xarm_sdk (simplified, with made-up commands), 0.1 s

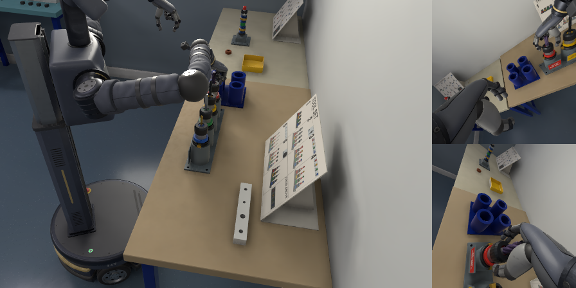R 547 -9 173, 0 -1 -100, 86 51 0, 57, tips 15 11 124, 24 83 125, 7 83 125, -10 40 66, -21 39 59. L 419 300 303, 0 0 -100, -96 26 0, 46, tips 15 -16 124, 24 -77 125, 6 -78 125, -10 -40 66, -21 -39 59. Base. Camera 108 -1230 937, 28 71 -65, 95 -31 6
right.set_servo_cartesian([547.0, -9.0, 173.0, -179.9, 0.6, 120.5])
right.set_gripper_position(504)
right.move_thumb(15.3, 10.8, 124.2)
right.move_index(24.2, 82.7, 125.4)
right.move_middle(6.6, 82.8, 125.4)
right.move_ring(-9.9, 40.4, 65.7)
right.move_little(-21.5, 38.9, 59.3)
left.set_servo_cartesian([419.4, 299.5, 302.9, 179.9, 0.0, -105.3])
left.set_gripper_position(410)
left.move_thumb(15.1, -16.3, 123.9)
left.move_index(24.1, -77.2, 125.0)
left.move_middle(6.0, -77.9, 125.1)
left.move_ring(-10.1, -40.4, 66.1)
left.move_little(-21.4, -38.9, 59.3)
base.move(0.0, 0.0, 0.0)

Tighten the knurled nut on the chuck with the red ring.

right.set_servo_cartesian([548.0, -9.5, 172.0, -179.8, 0.1, 141.0])
right.set_gripper_position(505)
right.move_thumb(15.5, 11.1, 124.2)
right.move_index(24.2, 82.5, 125.4)
right.move_middle(6.6, 83.0, 125.4)
right.move_ring(-9.9, 40.3, 64.9)
right.move_little(-21.5, 38.9, 59.7)
left.set_servo_cartesian([419.7, 299.8, 302.8, 179.9, 0.0, -105.3])
left.set_gripper_position(412)
left.move_thumb(15.0, -16.4, 124.0)
left.move_index(24.1, -77.1, 125.0)
left.move_middle(6.0, -78.3, 124.9)
left.move_little(-20.6, -39.0, 59.4)
base.move(0.0, 0.2, 0.0)
